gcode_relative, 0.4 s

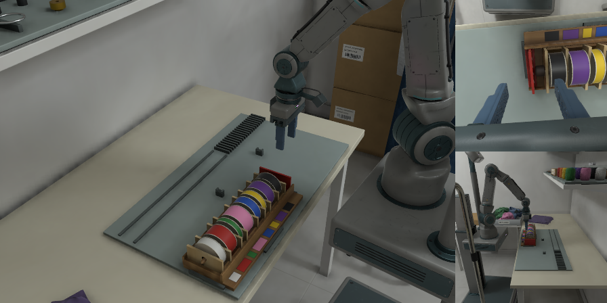R 383 74 204, 0 0 -100, -10 99 0, 60. Base. Camera -146 1001 897, 51 -65 -57, -79 -61 -2

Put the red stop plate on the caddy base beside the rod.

G91 G1 X-0.3 Y-0.1 Z3.6
